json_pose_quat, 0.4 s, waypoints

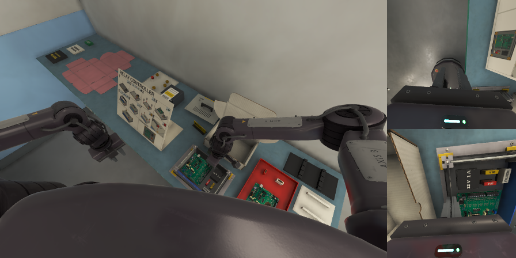R 370 -51 54, 0 1 -100, -87 49 1, 1. L 289 382 147, 0 0 -100, 80 -60 0, 30. Base. Head 10 58. Camera 123 15 741, 52 9 -85, 17 -99 0
{"right": {"position": [0.370, -0.051, 0.054], "rotation": [0.001, -0.504, 0.864, 0.004], "gripper": 0.001}, "left": {"position": [0.289, 0.382, 0.147], "rotation": [0.002, 0.894, 0.449, -0.001], "gripper": 0.030}, "base": [0.000, 0.000, 0.000], "head": [0.173, 1.011]}

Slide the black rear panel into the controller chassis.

{"right": {"position": [0.371, -0.051, 0.052], "rotation": [0.001, -0.504, 0.863, 0.003], "gripper": 0.000}, "left": {"position": [0.291, 0.381, 0.152], "rotation": [0.002, 0.890, 0.457, -0.001]}, "head": [0.172, 1.011]}
